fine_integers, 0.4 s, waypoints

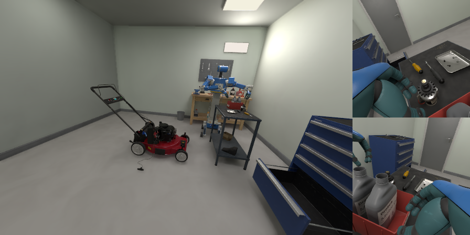R 539 133 980, -10 53 -84, 98 18 0, 31, tips 15 24 124, 21 70 125, 4 70 125. L 630 398 996, 6 -34 -94, -98 -18 0, 31, tips 15 -24 125, 21 -70 125, 4 -70 125. Base. Camera 2759 -214 1224, -92 -23 -31, -26 96 6
53856,13261,98003,-17057,-20392,-4965,3140,1506,2353,12408,2103,6980,12518,419,7006,12488,62959,39777,99626,22185,-18522,3968,3109,1534,-2383,12454,2102,-7011,12495,421,-6973,12537,0,0,0

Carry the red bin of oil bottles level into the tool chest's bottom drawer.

52210,17447,91794,-16990,-20341,-5080,3135,1523,2346,12405,2101,6997,12520,420,7027,12495,62705,37321,92063,22184,-18522,3968,3055,1528,-2466,12406,2100,-7017,12469,419,-6923,12492,-1,-17,0
